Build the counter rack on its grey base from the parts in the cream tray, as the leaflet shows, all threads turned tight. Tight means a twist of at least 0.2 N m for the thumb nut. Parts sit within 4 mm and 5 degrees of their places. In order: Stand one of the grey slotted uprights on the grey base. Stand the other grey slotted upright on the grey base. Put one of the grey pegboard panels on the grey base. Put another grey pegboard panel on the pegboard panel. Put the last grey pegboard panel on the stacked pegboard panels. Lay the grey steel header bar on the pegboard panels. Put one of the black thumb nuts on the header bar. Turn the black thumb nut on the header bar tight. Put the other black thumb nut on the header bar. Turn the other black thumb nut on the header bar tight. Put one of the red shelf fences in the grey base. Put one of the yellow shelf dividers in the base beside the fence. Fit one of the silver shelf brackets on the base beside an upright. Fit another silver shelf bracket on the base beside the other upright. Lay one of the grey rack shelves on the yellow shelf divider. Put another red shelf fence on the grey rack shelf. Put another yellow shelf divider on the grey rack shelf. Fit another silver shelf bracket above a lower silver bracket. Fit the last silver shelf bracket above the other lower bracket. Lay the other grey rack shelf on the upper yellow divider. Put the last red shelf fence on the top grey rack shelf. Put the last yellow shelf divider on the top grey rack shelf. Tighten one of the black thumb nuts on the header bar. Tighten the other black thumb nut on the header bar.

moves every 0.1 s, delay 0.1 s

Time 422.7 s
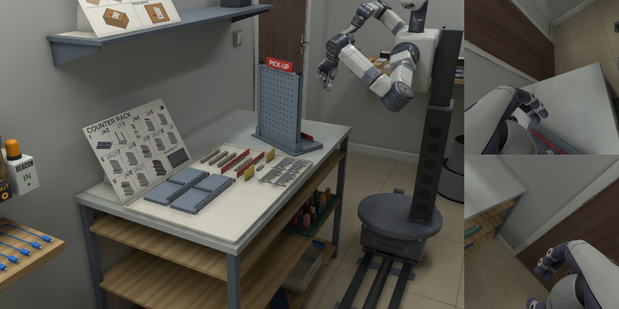C524 R653617868512599498405512530032t515523624i523571625m506570625r490540566l479539560e715572932 L605633738487599492498492400043t515482624i524424625m506424625r490460566l478461559e663628681

R500493500e500492499 L500493500e502490499
R500486500e500485499 L500486500e501485499
R500480500e500479499 L500479500e500480500
R500475500e500476499 L500474500e499476500
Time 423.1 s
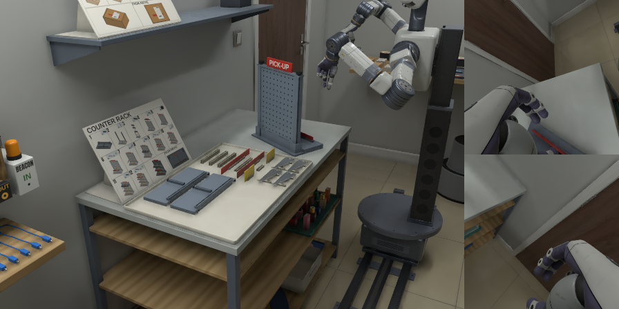C524 R653614868512599498405512530032t515523624i523571625m506570625r490540566l479539560e715569932 L605630738487599492498492400043t515482624i524424625m506424625r490460566l478461559e663625681

R500471500e500474499 L500471500e499474500
R500472500e500475499 L500472500e499474500
R500475500e500476500 L500475500e500475500
R500477500e500477500 L500478500e501477500
